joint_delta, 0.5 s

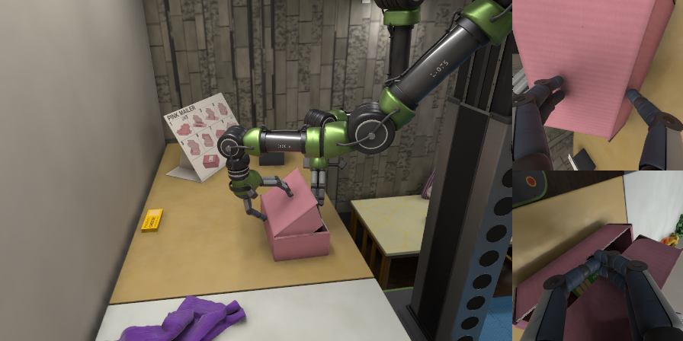R joints -26 -12 113 0 -100 -48, 399 -5 102, 18 62 -77, 22 74 64, 0, tips 0 -5 143, 12 4 146, -12 3 145. L joints -21 32 55 2 -91 -155, 532 4 108, -70 -5 -71, 71 5 -70, 91, tips 0 53 146, 12 -56 146, -12 -56 147. Torso joints 731. Base. Camera 665 873 643, -9 -90 -43, -99 11 -4

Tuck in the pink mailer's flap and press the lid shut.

R499498509501493506500t500500501i500499500m500501500 L480434618460524512502t500502499i500501500m500500500 B500500500
